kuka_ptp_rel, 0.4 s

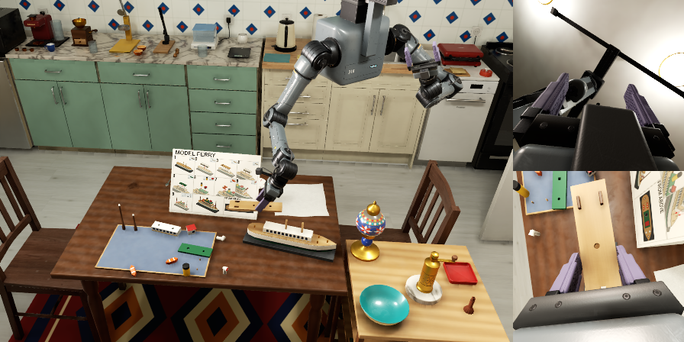R joints -16 26 27 92 -1 -95 -79, 250 -652 193, -29 -42 -86, -82 57 0, 57. L joints 51 30 -71 116 44 37 -139, 384 -9 795, -13 -45 88, 78 50 37, 94. Torso joints 618. Base. Camera 1513 -1463 1379, -70 44 -56, 52 85 1

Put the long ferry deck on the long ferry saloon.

R: PTP_REL {A1 -0.05, A2 0.03, A3 0.11, A4 -0.01, A5 -0.02, A6 0.03, A7 -0.06}
R: GRIP(46.8)
L: PTP_REL {A1 -0.03, A2 -0.08, A3 -0.05, A4 0.01, A5 0.01, A6 -0.02, A7 -0.09}
SET_base({forward 12.6, left 33.5, turn_left 0.00})
